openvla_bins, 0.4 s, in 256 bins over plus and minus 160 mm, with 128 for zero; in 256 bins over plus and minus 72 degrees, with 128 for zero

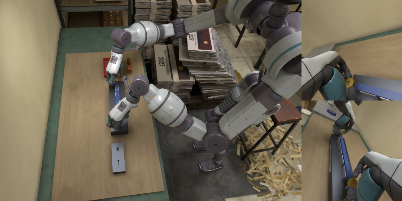R -203 -115 1378, -8 61 79, -41 70 -58, 15, tips 25 34 133, 25 85 135, 9 55 93. L -160 115 1209, -8 60 80, 67 -56 48, 12, tips 24 -34 133, 26 -79 135, 9 -55 93. Camera 1126, 6 -60 -80

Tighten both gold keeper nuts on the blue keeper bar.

128 128 129 126 154 161 0 129 139 124 130 118 124 128 128 124 128 129 128 125 153 161 0 129 116 124 130 138 124 128 128 124
